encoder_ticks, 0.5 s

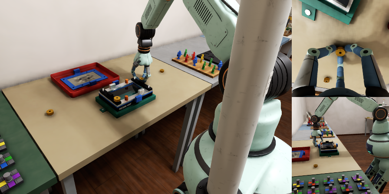R joints 18 45 87 3 40 -14, 518 -176 16, 0 -1 -100, 99 -11 0, 27, tips 0 -21 147, 19 11 147, -19 11 146. Torso joints 268. Base. Camera -133 478 509, 57 -61 -55, -69 -72 8
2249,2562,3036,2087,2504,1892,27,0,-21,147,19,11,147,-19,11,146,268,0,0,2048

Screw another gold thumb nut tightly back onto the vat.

2250,2562,3037,2087,2504,1891,5,0,-9,142,5,3,140,-5,3,140,268,0,0,2048
